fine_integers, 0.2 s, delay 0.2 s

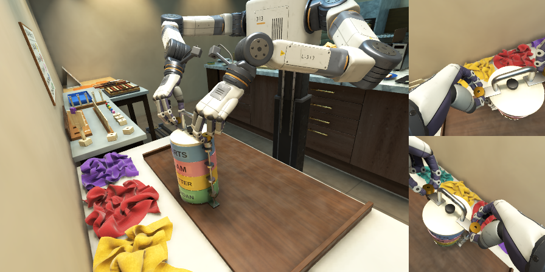R 666 13 250, -4 26 -96, 99 13 0, 20, tips 15 30 124, 24 64 125, 7 65 125, -10 40 62, -21 39 56. L 692 179 252, -1 -27 -96, -100 0 1, 20, tips 16 -30 124, 24 -64 126, 6 -64 125, -10 -40 62, -21 -40 56. Base. Camera 1019 556 488, -58 -69 -43, -73 68 -10
66634,1325,25028,-19296,-21976,-2571,2008,1483,2974,12419,2402,6424,12528,657,6541,12535,-965,3992,6230,-2073,3921,5634,69168,17884,25225,20760,-20704,2775,1965,1602,-2955,12387,2416,-6394,12557,606,-6447,12495,-1007,-4019,6233,-2089,-3988,5612,0,0,0

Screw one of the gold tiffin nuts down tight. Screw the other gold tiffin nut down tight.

66555,1393,25106,-25629,-15236,-3538,494,1684,4281,12015,2212,5725,12320,555,5607,12195,-963,3987,5839,-2094,3977,5360,69360,18013,25296,11733,-26292,1624,502,1525,-4355,11988,2280,-5548,12343,604,-5649,12196,-1001,-4061,5811,-2099,-4033,5314,-6,-4,-3
